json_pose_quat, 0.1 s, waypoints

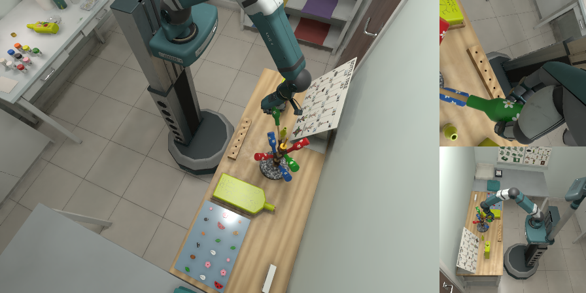R 526 -107 326, 26 30 -92, -90 -26 -34, 27, tips 15 25 124, 21 67 126, 5 66 125. Base. Camera 578 -659 1163, -21 34 -91, 91 42 -6
{"arm": {"position": [0.526, -0.107, 0.326], "rotation": [0.201, -0.793, 0.575, -0.016], "gripper": 0.027, "thumb": [0.015, 0.025, 0.124], "index": [0.021, 0.067, 0.126], "middle": [0.005, 0.066, 0.125]}, "base": [0.000, 0.000, 0.000]}

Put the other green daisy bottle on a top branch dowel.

{"arm": {"position": [0.538, -0.122, 0.308], "rotation": [0.197, -0.800, 0.567, -0.004], "gripper": 0.012, "thumb": [0.016, 0.036, 0.122], "index": [0.021, 0.059, 0.124], "middle": [0.004, 0.063, 0.124]}, "base": [0.000, 0.000, 0.001]}
